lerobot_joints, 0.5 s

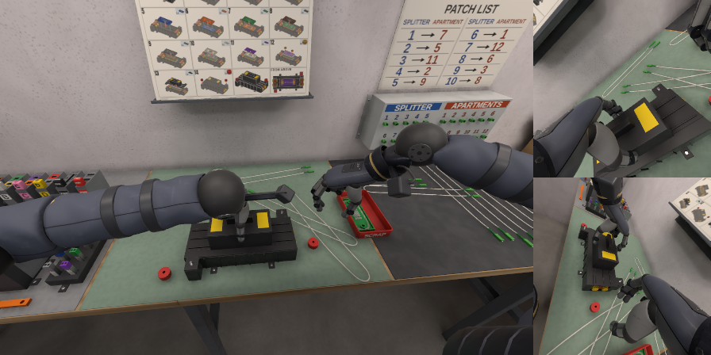R joints 107 91 -98 129 98 -60 -4, 406 -300 140, 0 0 -100, 74 67 0, 42, tips 15 19 124, 23 76 125, 6 75 126, -9 41 66, -21 39 60. L joints 88 10 -88 107 52 -87 82, 474 -92 101, 0 0 -100, -96 27 0, 66, tips 15 -6 125, 23 -87 125, 6 -87 125, -10 -44 56, -22 -42 51. Torso joints 644. Base. Head -20 39. Camera 130 -30 517, 73 -27 -62, -35 -94 0
{"right_j1.pos": 106.7, "right_j2.pos": 91.0, "right_j3.pos": -98.1, "right_j4.pos": 128.8, "right_j5.pos": 97.9, "right_j6.pos": -59.7, "right_j7.pos": -4.4, "right_grip.pos": 44, "right_thumb_x.pos": 14.5, "right_thumb_y.pos": 18.6, "right_thumb_z.pos": 124.1, "right_index_x.pos": 23.4, "right_index_y.pos": 75.5, "right_index_z.pos": 125.1, "right_middle_x.pos": 6.4, "right_middle_y.pos": 75.4, "right_middle_z.pos": 125.5, "right_ring_x.pos": -9.5, "right_ring_y.pos": 40.5, "right_ring_z.pos": 65.5, "right_little_x.pos": -21.1, "right_little_y.pos": 39.4, "right_little_z.pos": 59.6, "left_j1.pos": 88.2, "left_j2.pos": 9.6, "left_j3.pos": -88.0, "left_j4.pos": 107.4, "left_j5.pos": 52.0, "left_j6.pos": -87.0, "left_j7.pos": 82.3, "left_grip.pos": 69, "left_thumb_x.pos": 15.1, "left_thumb_y.pos": -6.0, "left_thumb_z.pos": 124.5, "left_index_x.pos": 23.0, "left_index_y.pos": -86.8, "left_index_z.pos": 125.3, "left_middle_x.pos": 6.1, "left_middle_y.pos": -86.9, "left_middle_z.pos": 125.2, "left_ring_x.pos": -9.9, "left_ring_y.pos": -43.6, "left_ring_z.pos": 56.0, "left_little_x.pos": -22.1, "left_little_y.pos": -42.0, "left_little_z.pos": 51.1, "t1.pos": 644.0, "forward.pos": 0.0, "left.pos": 0.0, "turn_left.pos": 0.0, "pan.pos": -20.4, "tilt.pos": 38.7}

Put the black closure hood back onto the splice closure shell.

{"right_j1.pos": 97.2, "right_j2.pos": 87.3, "right_j3.pos": -103.9, "right_j4.pos": 130.7, "right_j5.pos": 84.6, "right_j6.pos": -47.6, "right_j7.pos": 2.2, "right_grip.pos": 44, "right_thumb_x.pos": 14.7, "right_thumb_y.pos": 18.6, "right_thumb_z.pos": 124.9, "right_index_x.pos": 23.4, "right_index_y.pos": 75.4, "right_index_z.pos": 125.6, "right_middle_x.pos": 6.4, "right_middle_y.pos": 75.5, "right_middle_z.pos": 125.6, "right_ring_x.pos": -9.5, "right_ring_y.pos": 40.6, "right_ring_z.pos": 65.6, "right_little_x.pos": -21.0, "right_little_y.pos": 39.4, "right_little_z.pos": 59.7, "left_j1.pos": 88.2, "left_j2.pos": 9.7, "left_j3.pos": -88.1, "left_j4.pos": 107.5, "left_j5.pos": 51.9, "left_j6.pos": -87.0, "left_j7.pos": 82.4, "left_grip.pos": 76, "left_thumb_x.pos": 15.0, "left_thumb_y.pos": -1.5, "left_thumb_z.pos": 124.5, "left_index_x.pos": 23.4, "left_index_y.pos": -90.7, "left_index_z.pos": 125.2, "left_middle_x.pos": 6.3, "left_middle_y.pos": -90.8, "left_middle_z.pos": 125.3, "left_ring_x.pos": -9.9, "left_ring_y.pos": -43.7, "left_ring_z.pos": 55.7, "left_little_x.pos": -21.8, "left_little_y.pos": -42.0, "left_little_z.pos": 51.2, "t1.pos": 644.0, "forward.pos": 0.0, "left.pos": 0.0, "turn_left.pos": 0.0, "pan.pos": -20.4, "tilt.pos": 38.7}
